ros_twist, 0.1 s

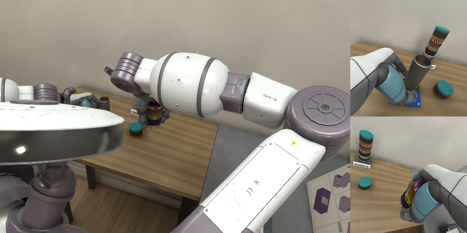R 599 81 233, -1 -1 -100, 98 -20 -1, 47, tips 22 22 153, 29 89 154, 6 88 155. L 645 371 69, 35 -61 -71, -84 -54 5, 30, tips 24 -26 152, 21 -96 155, 8 -56 79. Camera 16 -300 792, 71 36 -61, 53 -84 12

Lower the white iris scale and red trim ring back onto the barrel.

right_twist: {linear: {x: 0.030, y: 0.151, z: -0.019}, angular: {x: 0.00, y: -0.01, z: 0.56}}
right_gripper: {position: 0.032}
right_thumb: {thumb_x: 0.000, thumb_y: 0.000, thumb_z: 0.000}
right_index: {index_x: 0.000, index_y: 0.000, index_z: 0.000}
right_middle: {middle_x: 0.000, middle_y: 0.000, middle_z: 0.000}
left_twist: {linear: {x: -0.069, y: 0.119, z: 0.141}, angular: {x: 0.00, y: 0.00, z: 0.00}}
left_gripper: {position: 0.044}
left_thumb: {thumb_x: -0.007, thumb_y: 0.039, thumb_z: 0.005}
left_index: {index_x: 0.000, index_y: -0.024, index_z: 0.000}
left_middle: {middle_x: 0.000, middle_y: 0.010, middle_z: 0.045}
